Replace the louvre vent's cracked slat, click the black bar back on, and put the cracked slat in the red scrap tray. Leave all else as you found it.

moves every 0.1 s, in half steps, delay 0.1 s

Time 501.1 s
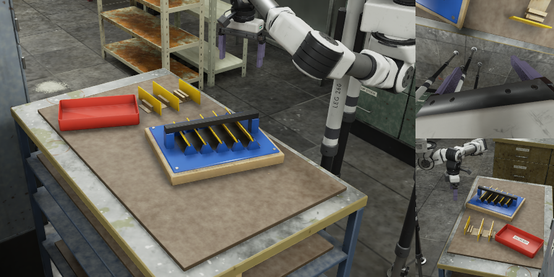C531 R529652609499600500413499549110e565614529

hold
B501497497
B504490488
B508480477
B512471467
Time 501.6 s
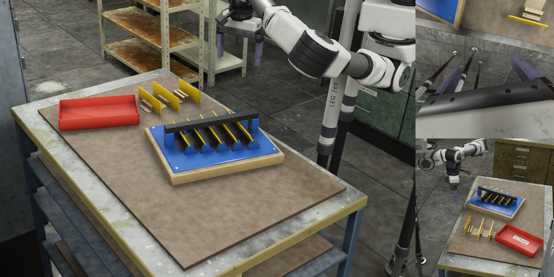C531 R526651612499600500414499551110e562614530

B514466462
B514465461
B512468464
B510475471
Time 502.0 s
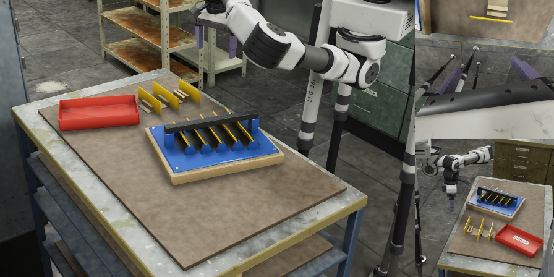C531 R508652629500600500420500560110e538614543

B506485482
hold
hold
hold
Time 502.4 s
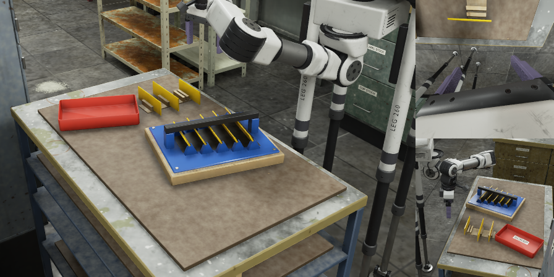C531 R503652636500600500423500563110e525614551

hold
hold
hold
R502498487500502500497
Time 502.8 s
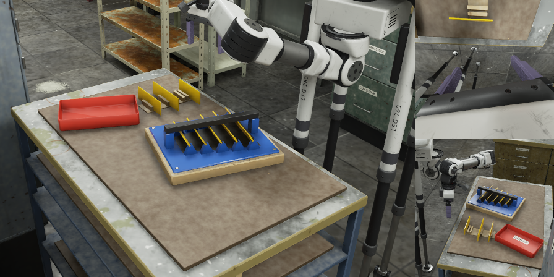C531 R503652636499600500423500563110e525614551

R505498469500506500490
R511496441500510500500
R516494420500514500480
R519492402500516500500e562508421
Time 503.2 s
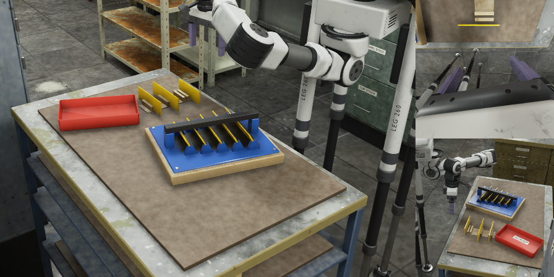C531 R505651625499600500427499568092e530616542

R520492391500518500490e577502417
R520490386498518499500e583504419
R520490386500518497491e593498426
R521492389500518497500e604488434
